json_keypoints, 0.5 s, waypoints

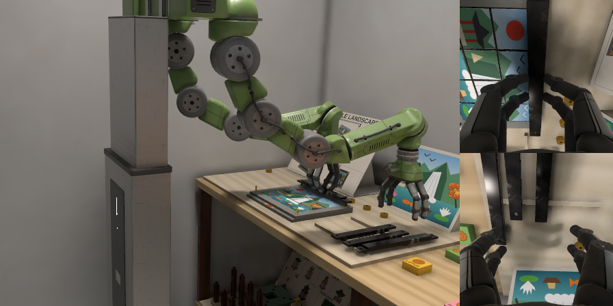R 581 -337 86, 0 0 -100, -6 100 0, 110, tips 18 -63 147, 18 63 147, -18 63 147, -18 -62 147. L 551 -2 61, 0 0 -100, 100 0 0, 21, tips 18 18 146, 18 -19 146, -18 -19 146, -18 18 146. Base. Camera -560 -1414 581, 45 86 -22, 89 -46 3
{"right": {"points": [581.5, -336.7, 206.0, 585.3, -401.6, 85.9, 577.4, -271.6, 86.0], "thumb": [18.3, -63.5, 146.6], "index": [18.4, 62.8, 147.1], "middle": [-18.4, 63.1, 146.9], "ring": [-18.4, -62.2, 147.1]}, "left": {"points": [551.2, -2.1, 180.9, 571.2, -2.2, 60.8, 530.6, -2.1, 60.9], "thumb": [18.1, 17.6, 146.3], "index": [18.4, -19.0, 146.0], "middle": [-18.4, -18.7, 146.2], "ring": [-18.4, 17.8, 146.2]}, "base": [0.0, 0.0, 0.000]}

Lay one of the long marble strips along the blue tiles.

{"right": {"points": [581.6, -336.3, 206.5, 585.4, -401.3, 86.5, 577.4, -271.0, 86.6], "index": [18.4, 63.1, 147.0], "middle": [-18.4, 63.5, 146.7], "ring": [-18.4, -62.5, 147.0]}, "left": {"points": [551.8, -2.1, 168.9, 565.1, -2.4, 48.9, 538.9, -2.3, 48.8], "thumb": [18.1, 3.6, 140.8], "index": [18.4, -0.6, 139.3], "middle": [-18.4, 1.5, 138.4], "ring": [-18.4, -1.2, 138.5]}, "base": [0.0, -0.1, 0.000]}
